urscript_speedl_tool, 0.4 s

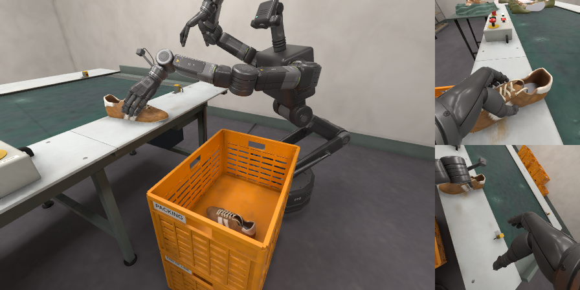R -107 65 1082, 0 100 0, -98 0 -20, 96, tips 15 -12 123, 21 106 124, 4 106 125, -13 107 122, -28 104 102. L -336 268 760, -52 84 15, 27 0 96, 66, tips 17 -12 125, 21 -93 128, 4 -92 125, -13 -94 121, -28 -93 108. Camera 1113, 0 51 86, 100 0 0

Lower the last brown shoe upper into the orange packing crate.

speedl(in_tool([0.000, 0.000, 0.000, 0.00, 0.00, 0.00]), a=5) # right
rq_move(0) # right
set_thumb([0.000, 0.000, 0.000]) # right
set_index([0.000, 0.000, 0.000]) # right
set_middle([0.000, 0.000, 0.000]) # right
set_ring([0.000, 0.000, 0.000]) # right
set_little([0.000, 0.000, 0.000]) # right
speedl(in_tool([0.044, 0.000, -0.124, 0.00, 0.00, 0.00]), a=5) # left
rq_move(126) # left
set_thumb([0.000, -0.001, -0.002]) # left
set_index([0.000, 0.011, -0.001]) # left
set_middle([0.001, 0.020, -0.001]) # left
set_ring([0.002, 0.007, -0.001]) # left
set_little([-0.001, 0.006, 0.001]) # left
